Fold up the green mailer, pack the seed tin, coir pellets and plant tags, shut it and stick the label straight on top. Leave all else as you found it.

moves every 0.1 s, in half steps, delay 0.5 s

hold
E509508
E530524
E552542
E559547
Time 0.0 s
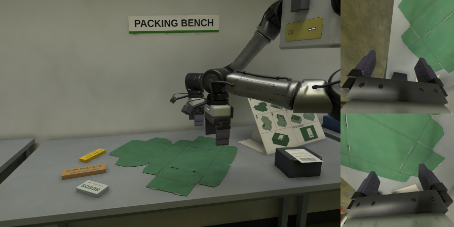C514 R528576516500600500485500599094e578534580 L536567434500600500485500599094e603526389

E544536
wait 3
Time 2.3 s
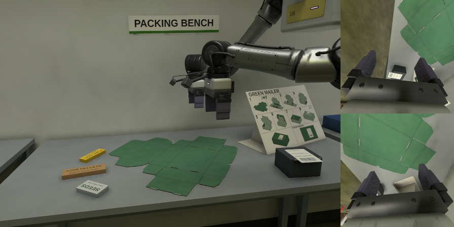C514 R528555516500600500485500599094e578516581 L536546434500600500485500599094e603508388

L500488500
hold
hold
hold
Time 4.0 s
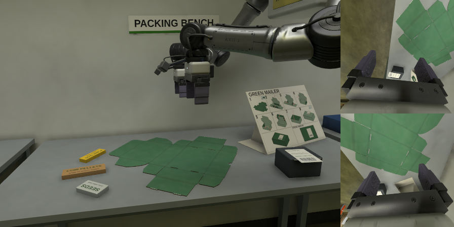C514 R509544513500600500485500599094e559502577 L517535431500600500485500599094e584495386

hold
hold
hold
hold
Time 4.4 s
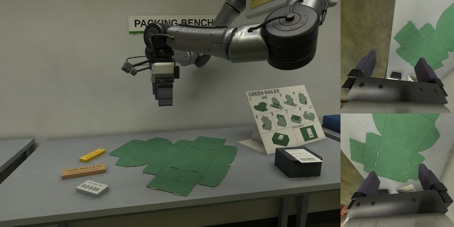C514 R485544510499600500485500599094e536502574 L492535427500600500485500599094e561495382

hold
hold
R531514498500500498476 L516510502500522500460
R561530497 L532522503500544500460
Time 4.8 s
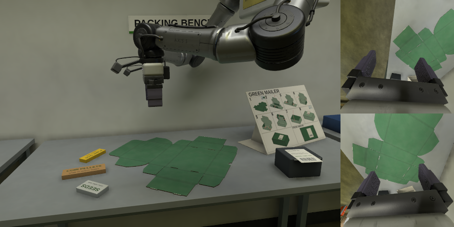C514 R481544509500600500485500599094e531502573 L488535427500600500485500599094e556495382

R586542494 L544530502500554500460
R590544495500500498500 L544530502500556500500
R594546494501498496500 L544528504500560500460
R604552493501498494500 L546530503500564500460
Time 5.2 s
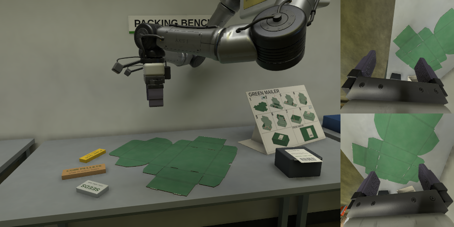C514 R481544509500600500485500599094e531502573 L489535427500600500485500599094e556495382

R610554492 L550534503500566500463
R616558493501500496500 L552534506500570500500
R618558493501498496500 L556538504500574498500
R618558493501498494500e565516510 L558538505500578498500
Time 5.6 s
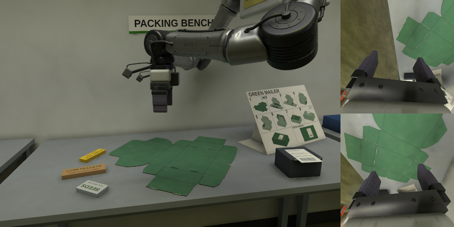C514 R496551508501600500485500599085e540507576 L496540428500600500520500598082e561494377

R614554493e560512507 L560540505500582500500
R608552496501500496500 L562540505500584500500
R600548495501500496500 L564542505500586500500
R592544493501498496500 L564542505500588500500
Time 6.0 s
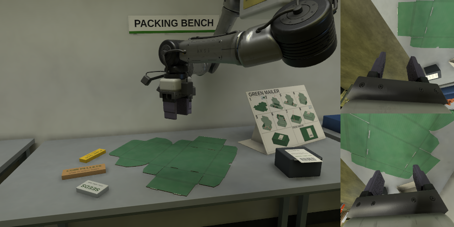C514 R518563507504600501484500599070e554512579 L506547428500600500563500578048e565492373

R582540494 L562542505500588500500
R573536497 L562542505500586500500
R545522497 L562542505500582500500
L560540507500580500500
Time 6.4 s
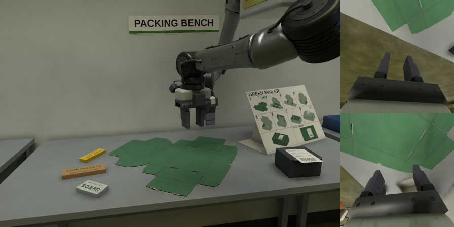C514 R542574505507600501484500599070e567515580 L518555429500600500595500530036e569490368

R498500502 L554536506500578500500
L552534506500574498500
L550534503500568498500
L548532503500564500500
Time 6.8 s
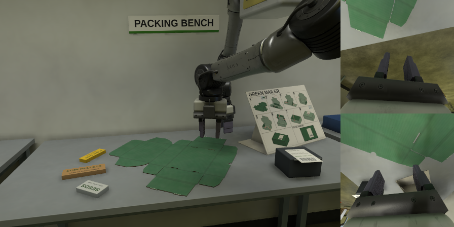C514 R560583504509600502483500599070e578516579 L532564431500600500595500468036e572489366

L544530502500560500500
L544530504500554500500
L552534506500534500500
L560538505
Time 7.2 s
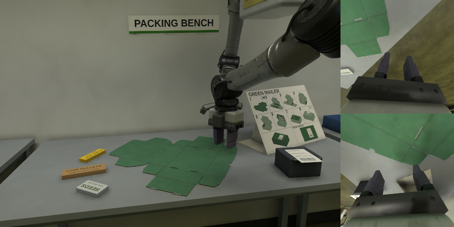C514 R562584504508600502483500599070e579516579 L544572432500600500563500422036e573489365

L544528502
hold
L498500500
hold
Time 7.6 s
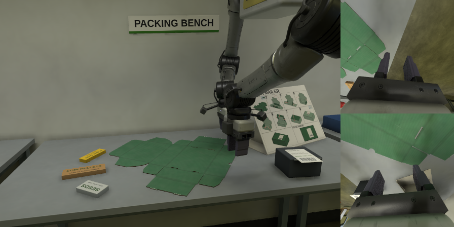C514 R562584504509600502483500599070e579516579 L553579432500600500524500403036e572489366

B500500499
B504500493
B512500482
B522500468
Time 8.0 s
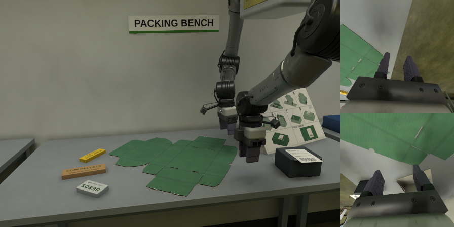C514 R562584504509600502483500599070e579516579 L562584433500600500519500402036e576492367

B532501454
B540502443
B547504434
B552507427
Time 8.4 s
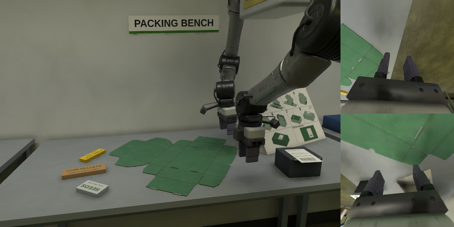C514 R562584504509600502483500599070e579516579 L561584433500600500518500402036e575492367

B554510422
B555513421
B553515422
B549518426
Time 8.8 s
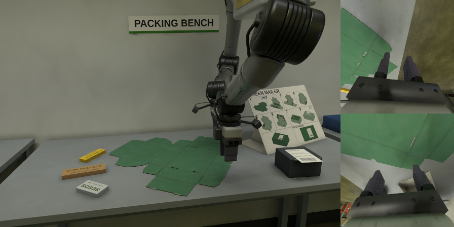C514 R552584507509600501495500600070e578516580 L543584437500600500506500400036e548492370

B544519432
B537518440
B530516451
B521513463
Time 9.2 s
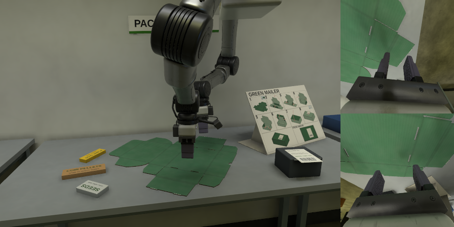C514 R534584512509600499517500598070e576516577 L510584445500600500484500401036e501492378

B513509476
R504500498
hold
hold
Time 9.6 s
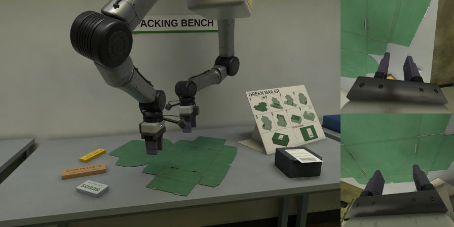C514 R518584515508600497538500592070e574516569 L480584455500600500463500407036e454492393

hold
hold
hold
hold
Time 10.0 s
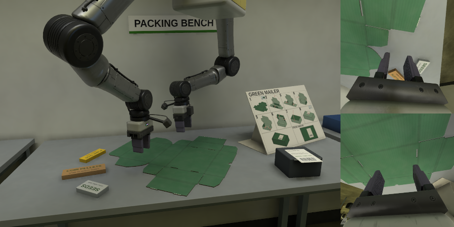C514 R515584516508600496544500590070e573516566 L473584458500600500458500409036e446492396

R498540501 L496540502
R496580500 L492580502
R496600502 L496600502
R498592501 L498592501
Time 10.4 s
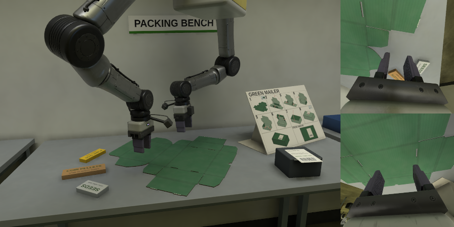C514 R515584516508600496544500590070e573516566 L474584458500600500458500409036e447492396

R500558500 L500558500
hold
hold
R500500500 L500500500
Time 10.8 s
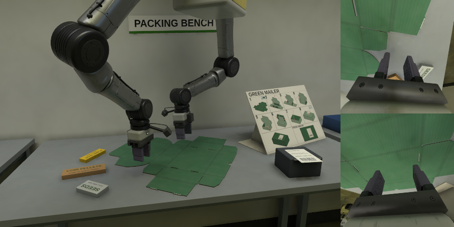C514 R515594516508600496544500590070e572517564 L473595458500600500458500409036e449495399

hold
R500502500
R500512500 L499504498
R500522500 L499510498
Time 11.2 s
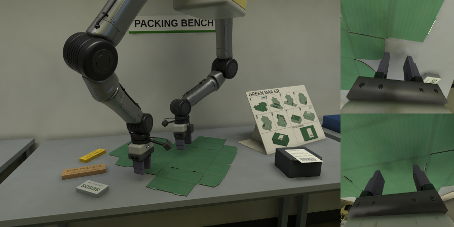C514 R515604516508600496543500590070e568519560 L473605458500600500458500409036e452501405

R500526500500502500500 L500514500
R500520500 L500514500
R500516500
R500512500 L500504500
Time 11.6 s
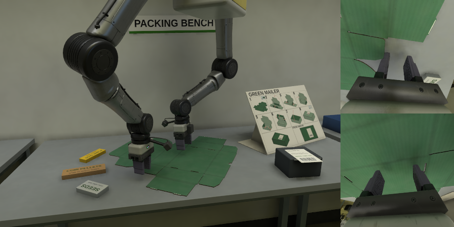C514 R515605516508600496544500590070e569519560 L473605458500600500458500409036e452501405

R499510498
R500508500
hold
hold
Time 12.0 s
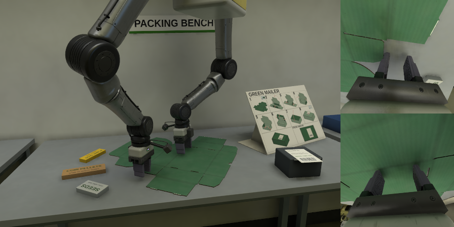C514 R515610516508600496544500590070e567520558 L473608458500600500458500409036e453502406

R500508500 L500510500
R500510500 L500520500
L500522500
L499516498
L503508505
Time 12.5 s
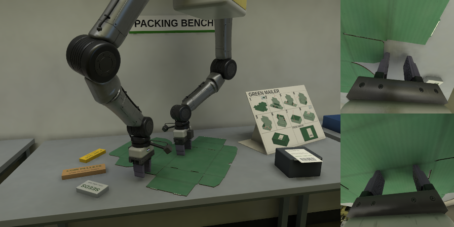C514 R514611516507600496544500590070e566520557 L473608458500600500458500409036e453502406

L506502511
L506500515
L504498512
L503494510
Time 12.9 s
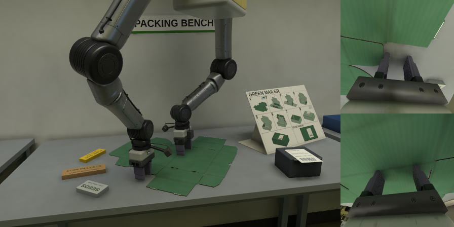C514 R514611516507600496544500590070e566520557 L473611459500600500458500409036e455504408

L504488512502500499500
L504486512511502494500
L504486512520500492500
L506484512528500488500
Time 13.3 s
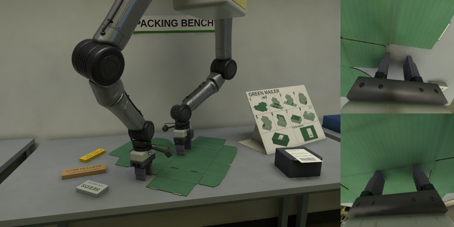C514 R514611516507600496544500590070e567520557 L473612460500600499458499409035e455505409

L507480514531500486500
L509478518533500485500
L509480522535500484500
L512482528532500483500
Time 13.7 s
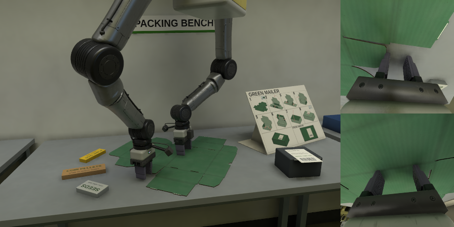C514 R514611516507600497544500590070e567520557 L474610460501600503457503410034e454503407

L515484533528500485500
L518486540520500490500
L518488540
R503510501 L514486531498500501500
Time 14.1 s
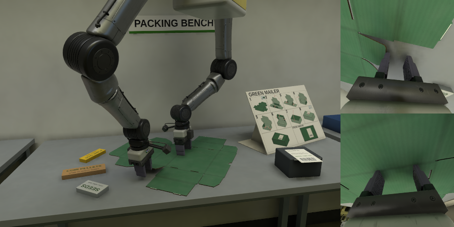C514 R514611516507600496544500590070e567520557 L474607461509598520459522412034e453500402

L513486525488500506500
L514484527475500513500
L512482528465500516500
L514484531460500518500
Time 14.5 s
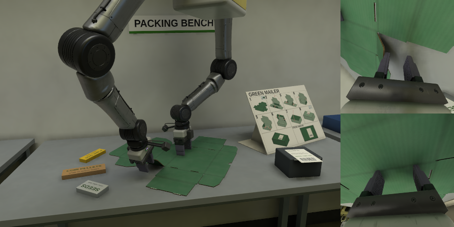C514 R514611516507600497544500590070e566520557 L477604467518591538461542418036e452499401

L512486532461500520500
L516494535470500516500
L517502536478500509500
L517512534487500505500
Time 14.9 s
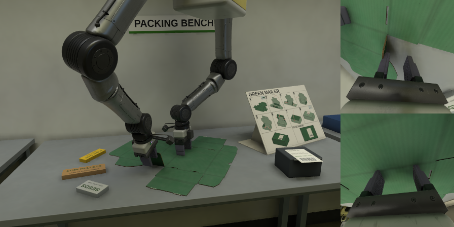C514 R514611516507600497544500590070e567520557 L479601473514594530460533415036e453501403

L516520535
L515528528
L513530525
L509530518
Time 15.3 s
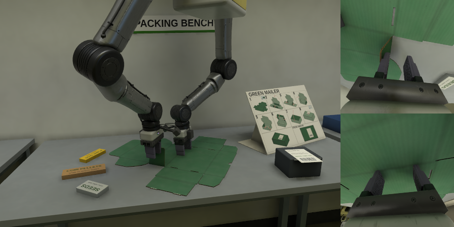C514 R514611516507600497544500590070e566520557 L482598479502600505457506410036e454506415

L506528512
L504526507
L502518504
L497492495
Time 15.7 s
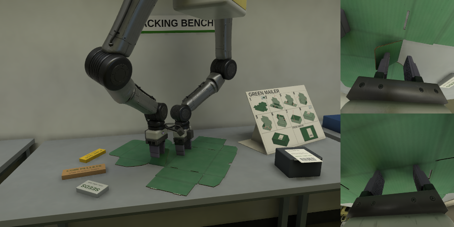C514 R514611516507600497544500590070e566520557 L486602487500600499457499410036e458510425

L493466486
L484452470
L479450464
L475446477
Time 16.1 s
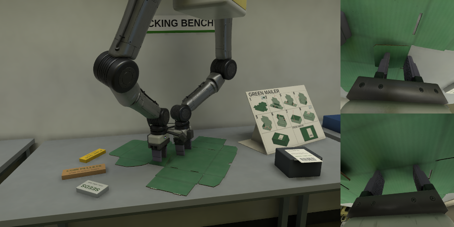C514 R514611516507600497544500590070e566520557 L487608490500600499457499410036e462512430

L478444500
L486454507497500495500
L493472504494500488500
L500504500486500473500
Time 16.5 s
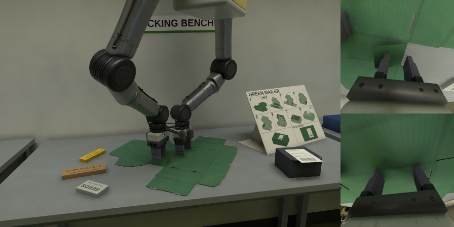C514 R514611516507600497544500590070e566520557 L486603487500600500457500410036e459510426

L500534500482500460500
L500546500476500449500
L497544499474498446500
L498536501476498449500
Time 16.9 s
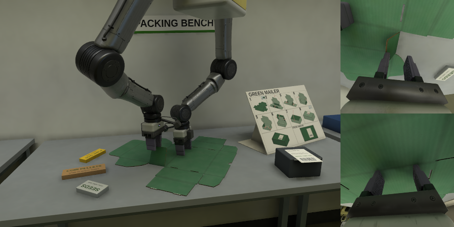C514 R514611516507600497544500590070e567520557 L482592485501600499457500410036e453506420

L502526499479500455500
L502516499485500467500
L500508500492500480500
L499504498
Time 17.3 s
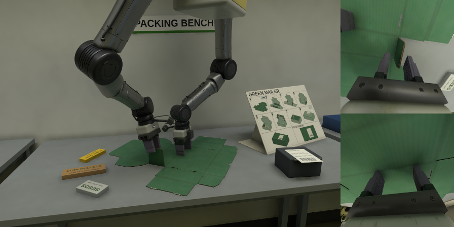C514 R514611516507600497544500590070e567520557 L482597485527595486457499410036e451505427

hold
L500502500500500500500
hold
L499500498
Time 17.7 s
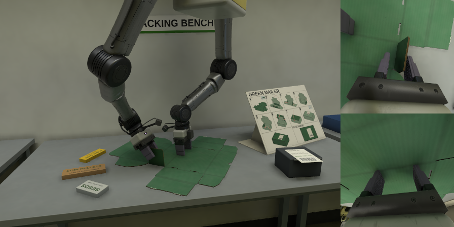C514 R514611516507600497544500590070e566520557 L482603485555579474457500409036e456508439

L499498498500500500464
hold
L500500500
hold
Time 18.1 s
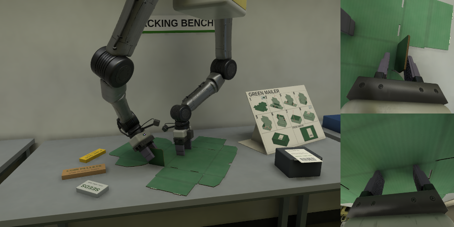C514 R514611516507600497544500590070e566520557 L482604485558577472457500410036e457509441

hold
hold
hold
hold
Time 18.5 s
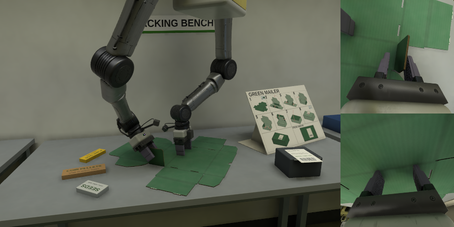C514 R514611516507600497544500590070e566520557 L482603485558577472457500410035e457509441

R503508501 L499500498499500503500
R503500501e496498509 L501498497503500510500
R503486501 L504494495508500520500
R503464501 L509488491516500535500
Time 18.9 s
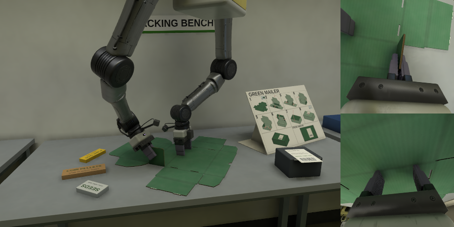C514 R514611516507600497544500590070e566520557 L482604485558577473457500410003e457509441

R501446497500502500500 L515484490521500545500
R505428493503522501500 L519484488523500549500
R515420481503546501500 L518486491521500545500
R544438446504566503500 L503492487517494534500
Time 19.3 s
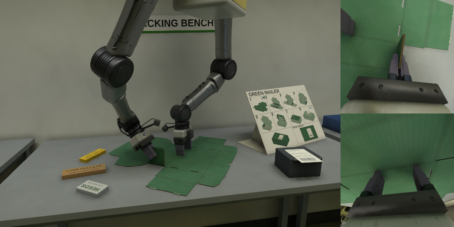C514 R514611516507600496544500590070e566520557 L482603485556578473457500410002e456509440

R570470412506576503500e586494417 L480496479511486521500
R584502389506580503500e584490392 L451500467504476512500
R577528397507578505500e571484385 L432500461501468506500
R554558430506572503500e541486400 L417502457500460504500
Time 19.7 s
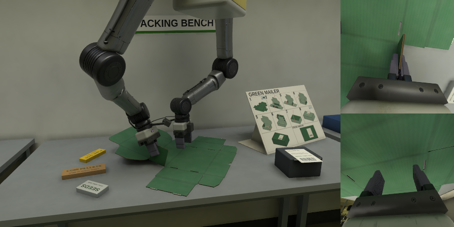C514 R515598515507600497553499585070e574518560 L485600483529595486458499409003e452506427

R528574463505560504500e507494427 L415502454502456504500
R506554490504536503500 L419502461502458504500
R504520498 L432500468500462504500
R501502502 L452502477500472504500
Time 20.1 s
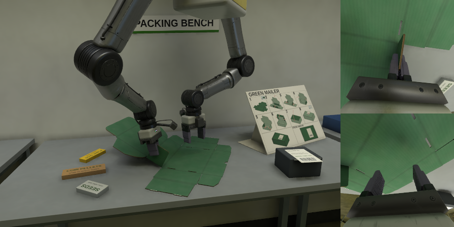C514 R527593500503600497586499552070e587517546 L482599479518598493467500406002e451505420

L468502485500480504500
L483502493499490503500
L492500497499496503500
hold
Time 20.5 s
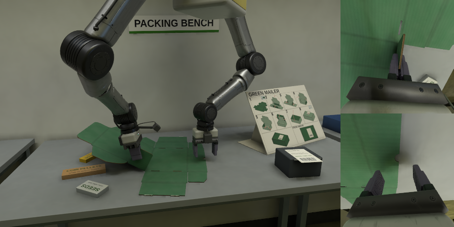C514 R535605490500600500599500512070e591515530 L465599470519598499496500400002e448500409

hold
hold
Re510494479
Re516488458
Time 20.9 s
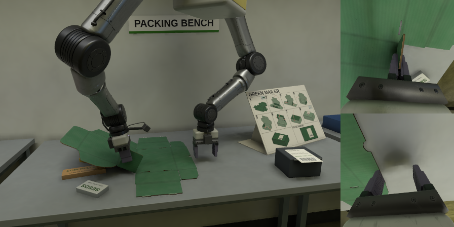C514 R535605490500600500599500512070e591515529 L457599466518598502512500401002e448498405

R501500497e520484447 L500502500
Re516484444
Re511486456
hold
hold
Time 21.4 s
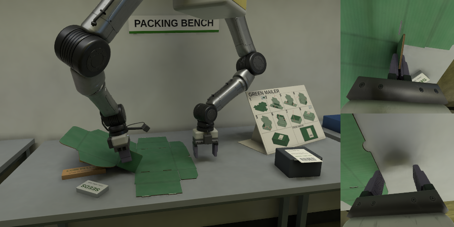C514 R534605490500600500599500512070e592515528 L457598466518598502512500401002e448498405

hold
hold
R501512497
R502524495
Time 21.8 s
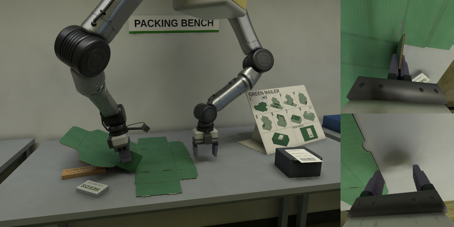C514 R535605490500600500599500512070e595512518 L457599466518598502512500401002e448498405

R502528495
R501524497
R500518500
R498514501
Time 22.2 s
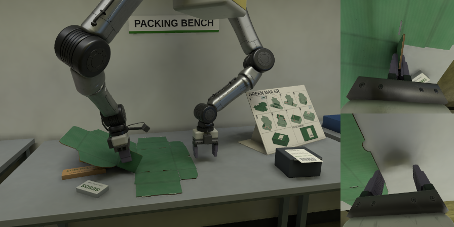C514 R535605490500600500599500512070e595512517 L457599466518598502512500401002e448498405

R493508499
R486502498
R481500498
R481498498
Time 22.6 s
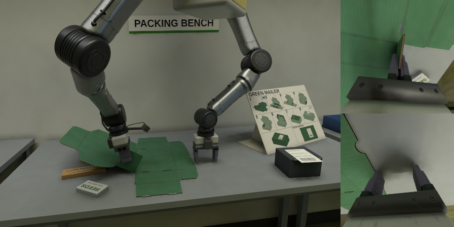C514 R535611489500600500599500512070e592513516 L457599466518598502512500401002e448498405

R483496498
R486492498499502503500
R487488497497500513500
R490488498498500521500
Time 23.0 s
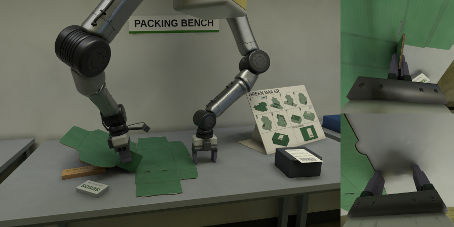C514 R533612489500600500599500512069e590513516 L457599466518598502512500401002e448498405

R487488497497500529500
R486486498495500534500
R480484497494500537500
R478484496494500537500
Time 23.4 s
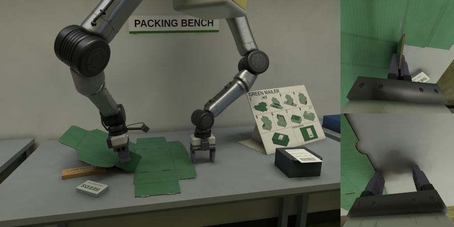C514 R532611489500600500599500511069e589514516 L456598466516599502512500401002e448498405

R468486494496500536500e514494502
R461486495497500533500
R458484493497500524500
R455482492
